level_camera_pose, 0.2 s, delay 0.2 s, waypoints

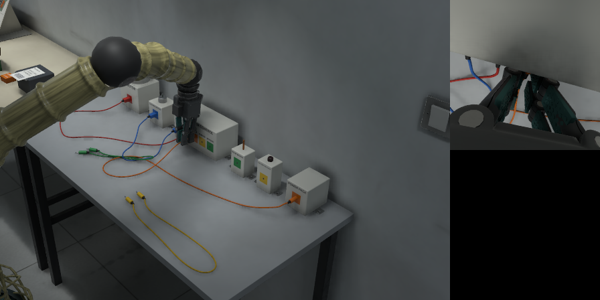R -114 947 1601, -6 100 -6, 68 -1 -73, 11. Base. Camera 1005, 1 53 85, 100 -2 0
R472737650494600494568499427011 B500500500

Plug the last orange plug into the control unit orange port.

R474737653495600494568499427000 B500500501
